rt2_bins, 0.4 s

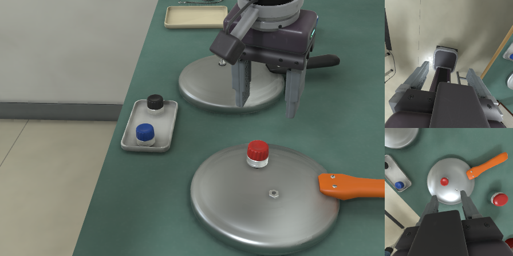R 302 -541 174, 13 -8 -99, -44 -90 1, 56. L 414 -1 240, 0 0 -100, 0 -100 0, 94. Camera -185 -445 488, 81 0 -59, -1 -100 -2

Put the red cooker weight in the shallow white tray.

0 149 125 82 126 120 106 103 128 128 128 128 128 128 0
